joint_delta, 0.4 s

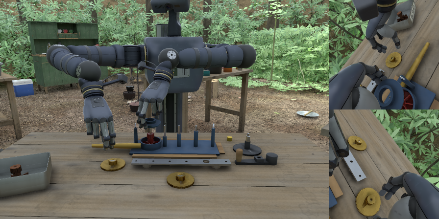R joints 97 63 -103 95 80 -48 22, 607 -327 70, 0 0 -100, 97 26 0, 39, tips 15 20 124, 23 74 125, 6 74 125, -10 40 66, -21 39 60. L joints 92 -1 -90 81 -115 64 -130, 528 -186 100, -1 0 -100, -77 64 0, 68, tips 15 -5 125, 24 -88 126, 6 -88 126, -10 -43 56, -22 -42 51. Torso joints 582. Base. Camera 1305 -274 360, -95 17 -27, 18 98 -1

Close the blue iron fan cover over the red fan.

R500500500500500500500501t500500500i500500500m500500500r500500499l500500500 L490498484506477493513485t500491500i499505500m500503500r500500500l500500500 B500500500
